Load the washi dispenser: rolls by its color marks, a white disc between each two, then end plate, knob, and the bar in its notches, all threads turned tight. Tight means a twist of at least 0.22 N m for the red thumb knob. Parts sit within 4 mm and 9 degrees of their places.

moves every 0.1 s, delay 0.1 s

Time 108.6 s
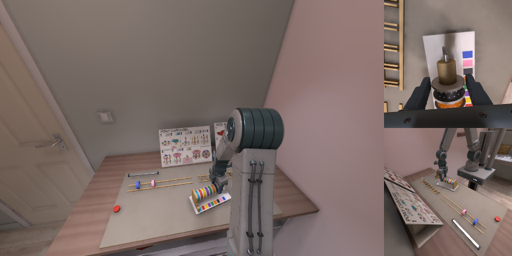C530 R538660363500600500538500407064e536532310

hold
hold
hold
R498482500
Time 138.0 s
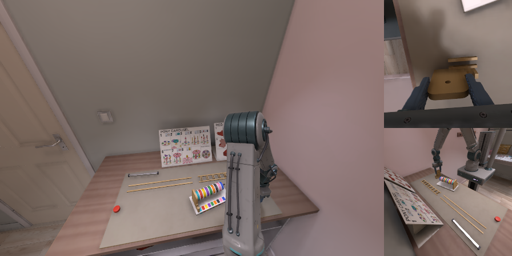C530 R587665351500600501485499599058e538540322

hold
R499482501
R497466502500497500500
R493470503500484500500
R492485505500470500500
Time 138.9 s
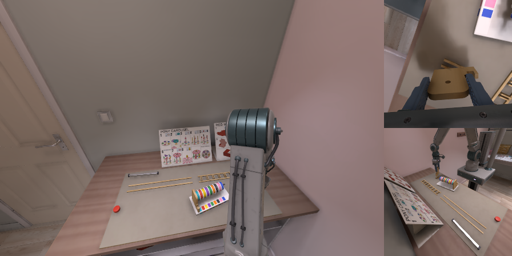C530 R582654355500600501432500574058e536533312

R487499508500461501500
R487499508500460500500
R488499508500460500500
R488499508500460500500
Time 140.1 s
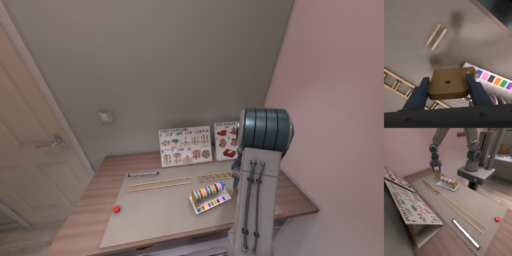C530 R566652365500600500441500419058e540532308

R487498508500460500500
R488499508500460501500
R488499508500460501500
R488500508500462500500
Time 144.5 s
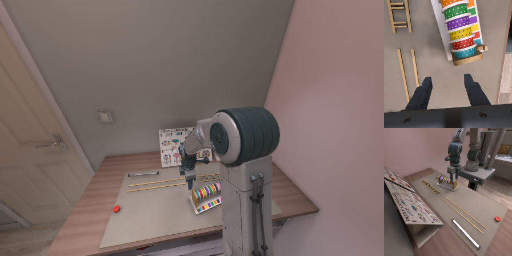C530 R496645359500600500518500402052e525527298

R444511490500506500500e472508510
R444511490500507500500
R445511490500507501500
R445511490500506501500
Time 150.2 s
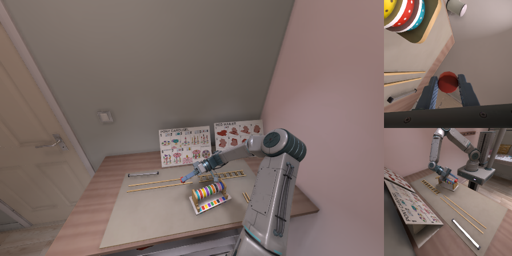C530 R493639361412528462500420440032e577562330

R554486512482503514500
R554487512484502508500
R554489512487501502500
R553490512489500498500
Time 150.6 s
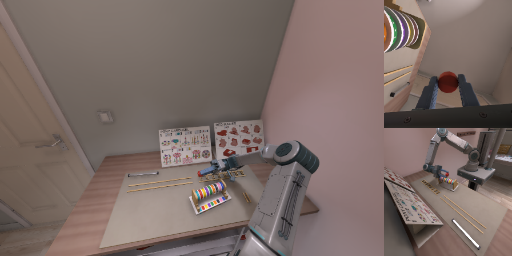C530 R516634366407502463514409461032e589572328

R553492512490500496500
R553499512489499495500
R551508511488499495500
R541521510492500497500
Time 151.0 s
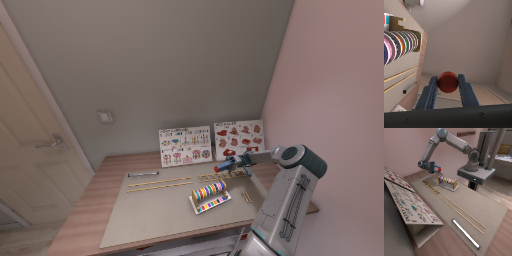C530 R539631371407500463509403476032e594575326

R528533507496500498500
R515542504
R506545502
R501543500
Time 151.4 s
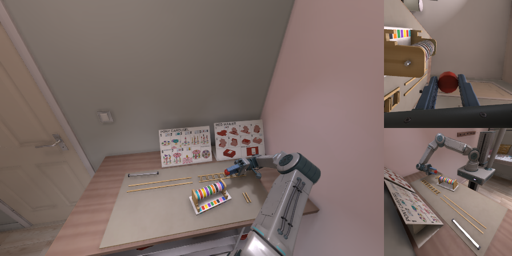C530 R553643374407500462507401484032e597587329

R499537500
R499523500
hold
hold
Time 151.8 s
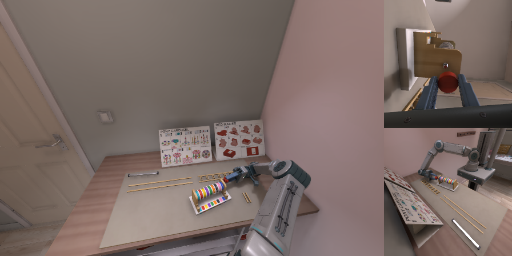C530 R553658374407500462507401484032e598599332

hold
R502501495505500503500
R503502490510500505500
R503502489511500505500
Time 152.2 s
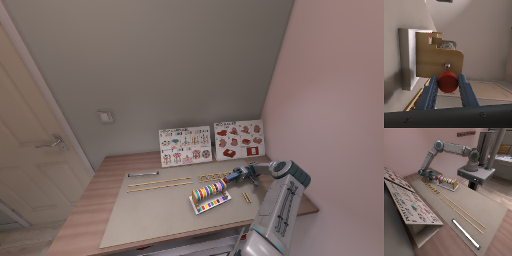C530 R554658373407500462508402481032e599599332

R502501492509500503500
R499501495506500502500
R497500496
R495500497
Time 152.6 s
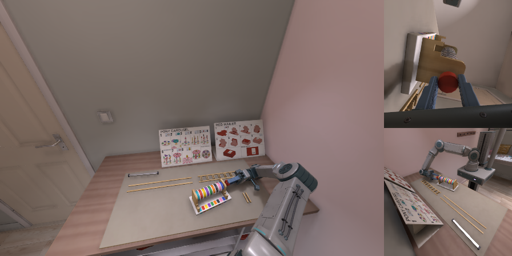C530 R554659370407500462513406469032e602598329

R494499497
R493500497
R493500498
R495500498
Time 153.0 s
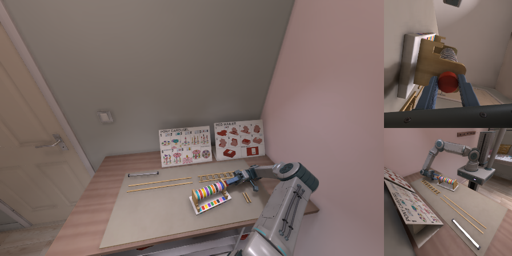C530 R552659369407500462513406468032e602597329

R497500499496500498500
R497500499480500491500
R497500499462500484500
R497500499452500479500
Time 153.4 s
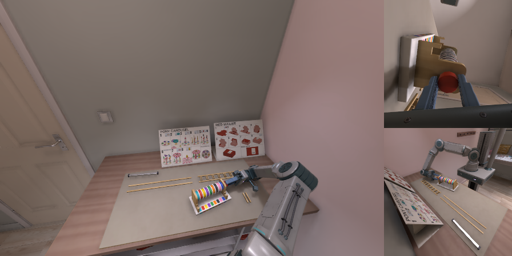C530 R551659368407500462509402480032e600596330

R497500499449500478500
R497500499449500478500
R497500499450499478500
R497500499450500479500e483494511
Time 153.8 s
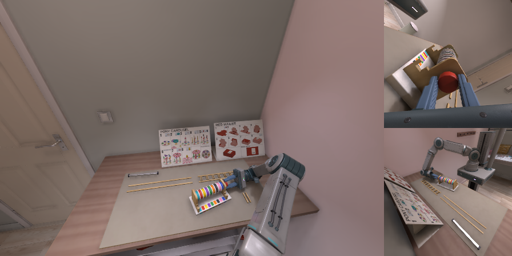C530 R551659368407500463481415549032e592591336

R497500499450500478500e491497506
R497500498449499478500e496498502
R497500498449500478500e500499500
R497500498450499478500e500499500
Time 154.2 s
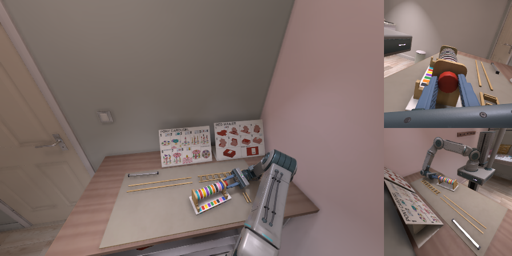C530 R551658368407500463464477590032e587590339

R497500498450499479500e498500502
R497500498450500479500e497499502
R497500498449499478500e498499501
R497500498449499479500e500501500
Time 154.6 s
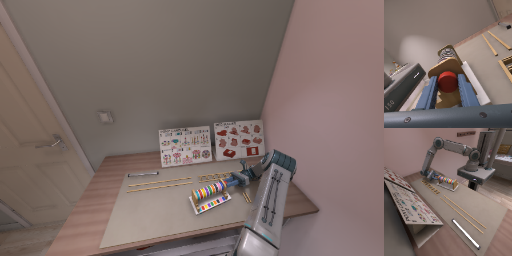C530 R551659368407500463469553579032e587590339

R497500498449500479500e499500501
R497500498449500479500e498499501
R497500498452499480500e500500500
R497500499468499487500
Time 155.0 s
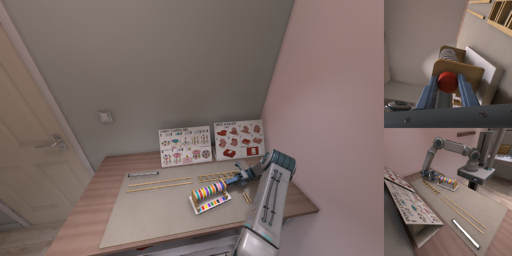C530 R551659368407500463492598520032e587590339

R497500499485500494500e500500500
hold
hold
hold
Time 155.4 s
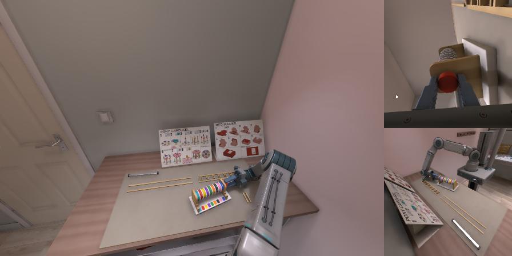C530 R551659368407500463504599491032e587590339

R497499499499500500510
hold
hold
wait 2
R500500499
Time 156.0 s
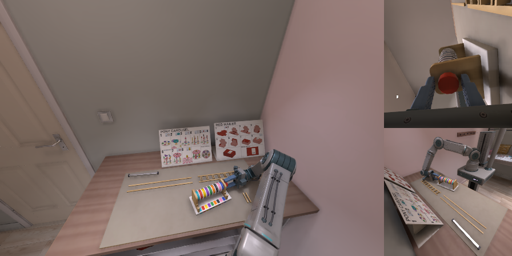C530 R550659368407500463504599490042e587590339

R501501500511500505500
R501501500530500512500
R500500500544500518500
R500499500548500521500e521508485
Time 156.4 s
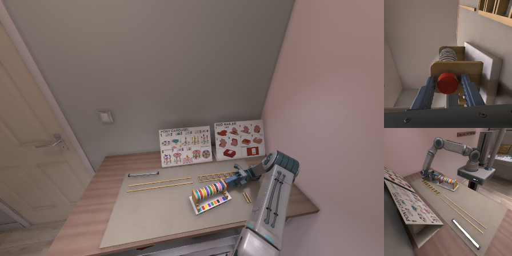C530 R550659368407500463493598518042e589591338

R500500500549500521500
R501500500549500521500
R500500500549500520500e520512484
R500500500548500520500
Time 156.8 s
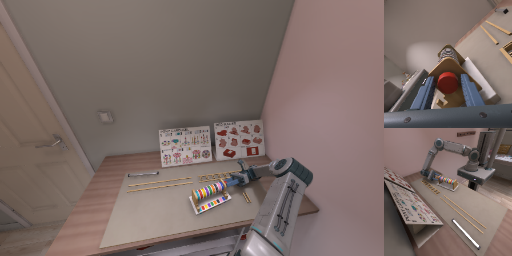C530 R550659368407500462469556577042e598594332

R500499500548500521500
R500500500549500521500e519519484
R500500500549500521500
R500500500549500521500
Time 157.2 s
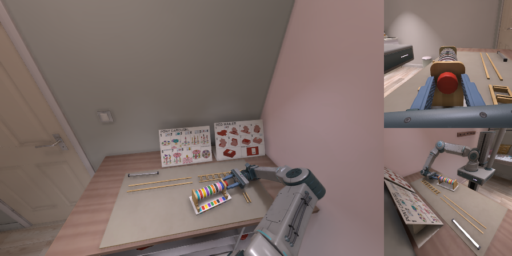C530 R550659368407500462463482591042e606601325

R500500500548500520500
R500500500548500520500e515525482
R500500500548500521500
R500500500549500521500
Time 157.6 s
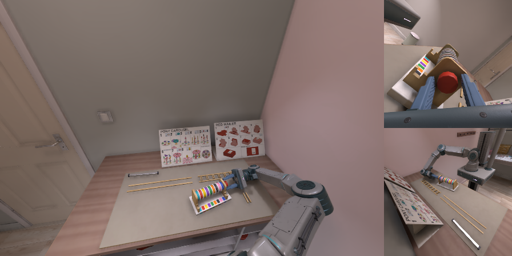C530 R550659368407500462478418553042e612610318

R500500500539500517500
R500500500522500509500
R500500500508500503500
hold
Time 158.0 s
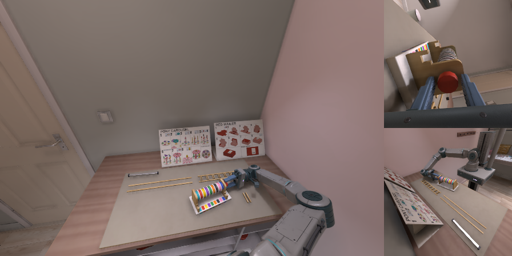C530 R550659368407500462496401510042e615619313

hold
R499500500499500500489
hold
hold
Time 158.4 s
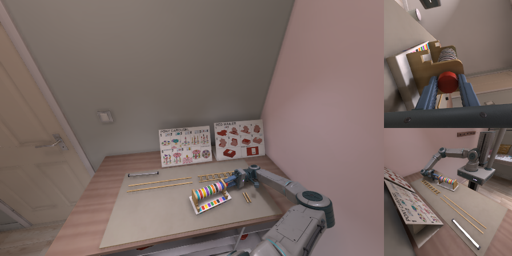C530 R550659368407500462496401510033e615619313

R500500500500500500497
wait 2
R500500500497500499500
R500500500480500492500e498491504
R499500500462500484500
R499500500453500480500
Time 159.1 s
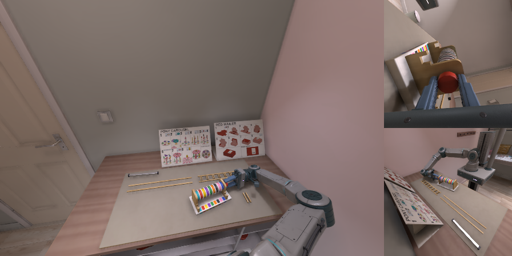C530 R550659368407500462491403521033e615617314

R499500500451500479500e488473515
R499500500451500479500
R499499500452500479500
R499499500452500479500
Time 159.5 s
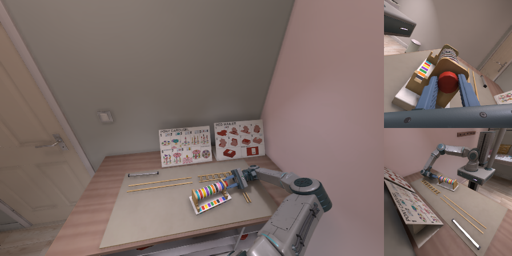C530 R550659368407500462468446578033e610607321

R499499500451500479500e484481515
R499499500451500479500
R499499500452500479500
R499499500452500479500
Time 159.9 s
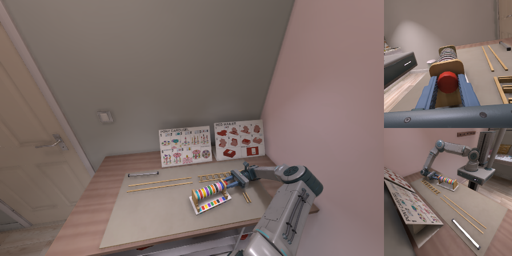C530 R550659368407500462463520591033e603598327

R499499500452500479500
R499500500451500479500e482490513
R499500500451500479500
R499500500452500479500
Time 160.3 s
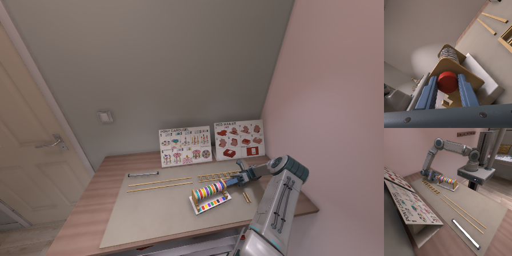C530 R550659368408500462479583552033e595593334

R499500500455500481500
R499500500470500487500
R499500500486500493500
hold
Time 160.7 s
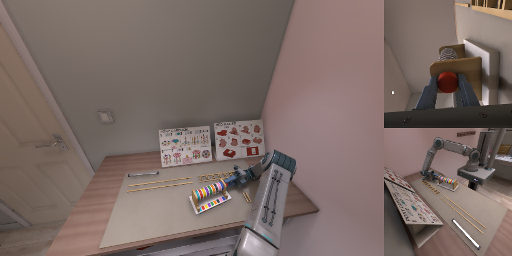C530 R550659368407500462502600494033e587590339

hold
R500500500500500500492
hold
hold
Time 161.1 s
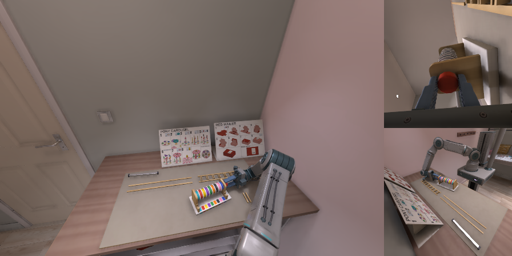C530 R550659368407500462504599490032e587590340

hold
hold
R499500500497500498500
R499500500494500497500
R499500500493500497500
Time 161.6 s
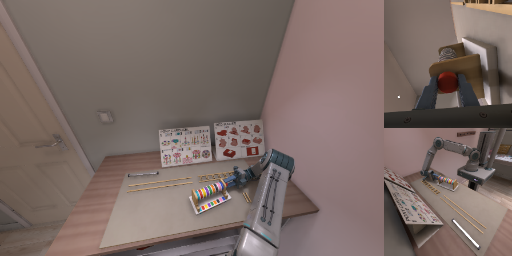C530 R550659368407500462505599487032e586590340

R500500500495500497500
hold
hold
R500500500500500500510
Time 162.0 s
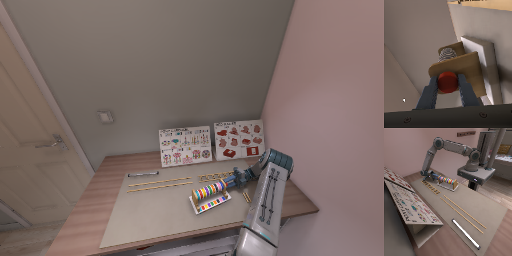C530 R550659368407500462508598481032e585590340

hold
hold
R500500499500500499500
R500500499503500501500
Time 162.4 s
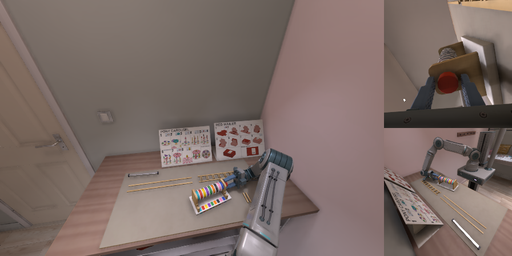C530 R550659368407500462507598481042e585590340

R500500500520500509500e511503493
R500500500539500517500
R500500500549500521500
R499499500551500521500
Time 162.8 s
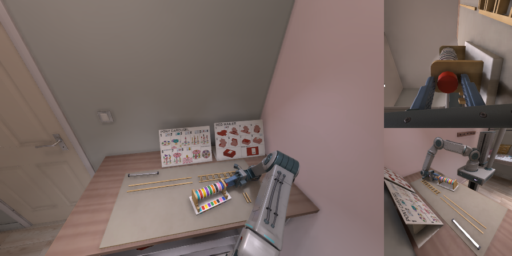C530 R550659368408500462492598518042e589591338

R500500501551501521500e522509484
R500500500551501522500
R501500500550500522500
R500500500550500521500e520515484
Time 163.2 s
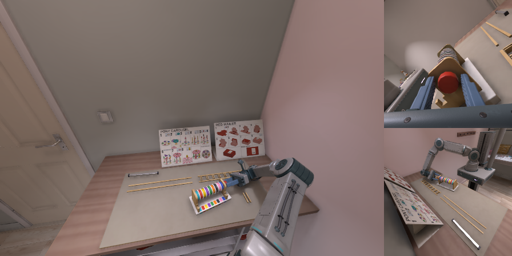C530 R550659368407500463468553579042e598594331

R500500500551500521500
R500500500551500522500
R500499500550500522500e519522482
R500500500550500521500
